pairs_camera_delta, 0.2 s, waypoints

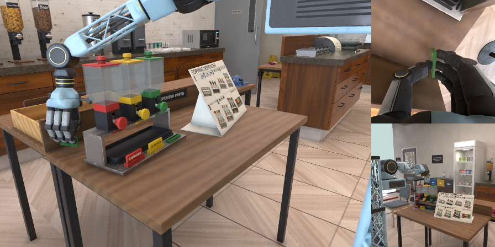R -417 47 946, -3 98 20, -23 19 -95, 2, tips 0 -12 175, 30 12 177, 0 13 178, -30 13 177. Base. Camera 409, -1 -94 -33

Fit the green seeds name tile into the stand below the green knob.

position x=+17 y=-109 z=-11 rotation rx=+0.4 ry=+11.0 rz=+3.1 grip=-2 thumb thumb_x=+0 thumb_y=+28 thumb_z=-16 index index_x=+0 index_y=-15 index_z=-6 middle middle_x=+0 middle_y=-15 middle_z=-7 ring ring_x=+0 ring_y=-15 ring_z=-6
